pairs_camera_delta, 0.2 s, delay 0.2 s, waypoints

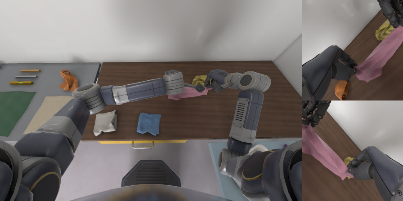R 302 -78 654, 0 39 92, -31 -88 37, 0, tips 17 43 124, 22 53 127, 6 49 126, -13 47 122, -27 49 110. L 119 -76 653, 0 39 92, -24 90 -38, 0, tips 14 -42 123, 21 -53 126, 6 -51 125, -13 -47 122, -28 -49 109. Base. Head 0 57. Camera 1470, 0 -54 -84

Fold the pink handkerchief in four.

R: position x=+0 y=-5 z=+12 rotation rx=+2.4 ry=+0.0 rz=+0.0 thumb thumb_x=+4 thumb_y=+38 thumb_z=-23 index index_x=-4 index_y=-25 index_z=-13 middle middle_x=-1 middle_y=-12 middle_z=-7 ring ring_x=+0 ring_y=+1 ring_z=+0 little little_x=+0 little_y=+0 little_z=+0 | L: position x=+0 y=-7 z=+11 rotation rx=+1.9 ry=+0.0 rz=+0.0 thumb thumb_x=+6 thumb_y=-37 thumb_z=-22 index index_x=-2 index_y=+25 index_z=-12 middle middle_x=-1 middle_y=+10 middle_z=-5 ring ring_x=+0 ring_y=+0 ring_z=+0 little little_x=+0 little_y=+0 little_z=+0 | base forward=+1 left=+1 turn_left=+0.0
